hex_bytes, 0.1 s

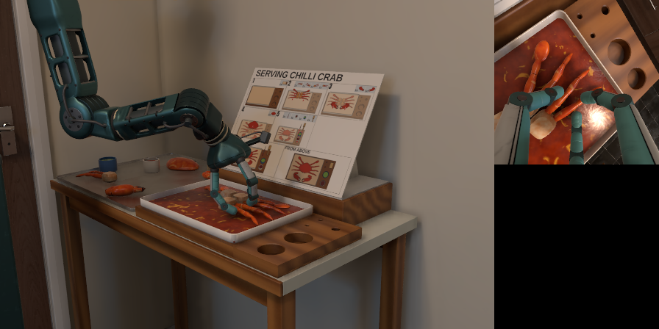R -8 365 1097, 34 92 -17, -42 -2 -91, 37, tips 0 -32 152, 14 8 147, -29 16 153. Base. Camera 434, 0 25 97, 100 2 0

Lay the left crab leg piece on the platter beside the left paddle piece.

82B802799800800800B2D80080080082C81781680F7F9801800800800
